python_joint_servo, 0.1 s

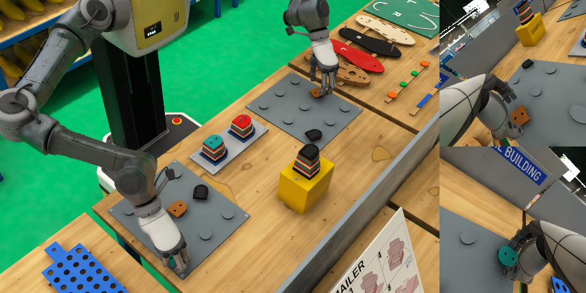R joints 47 77 -56 96 55 -53 52, 702 -502 824, 0 0 -100, 98 -19 0, 38, tips 14 23 134, 26 78 135, 7 77 135, -11 44 67. L joints 75 78 -89 128 49 -46 62, 603 236 853, 0 0 -100, -92 39 0, 58, tips 13 -14 134, 26 -87 136, 7 -88 136, -11 -43 71. Torso joints 600. Base. Camera 1171 -839 1837, -46 49 -74, 73 68 0
right.servo_j([0.828, 1.340, -0.974, 1.680, 0.968, -0.930, 0.910])
right.gripper.move(0.038)
right.move_thumb(0.014, 0.023, 0.134)
right.move_index(0.026, 0.078, 0.135)
right.move_middle(0.007, 0.077, 0.135)
right.move_ring(-0.011, 0.044, 0.067)
left.servo_j([1.307, 1.353, -1.546, 2.230, 0.855, -0.809, 1.089])
left.gripper.move(0.058)
left.move_thumb(0.013, -0.014, 0.134)
left.move_index(0.026, -0.087, 0.136)
left.move_middle(0.007, -0.088, 0.136)
left.move_ring(-0.011, -0.043, 0.071)
torso.move(0.600)
base.move(0.000, 0.000, 0.000)

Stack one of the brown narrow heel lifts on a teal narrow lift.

right.servo_j([0.838, 1.350, -0.968, 1.691, 0.981, -0.943, 0.907])
right.gripper.move(0.023)
right.move_thumb(0.015, 0.043, 0.129)
right.move_index(0.024, 0.066, 0.133)
right.move_middle(0.007, 0.066, 0.131)
right.move_ring(-0.011, 0.044, 0.064)
left.move_thumb(0.012, -0.014, 0.134)
left.move_ring(-0.011, -0.043, 0.070)
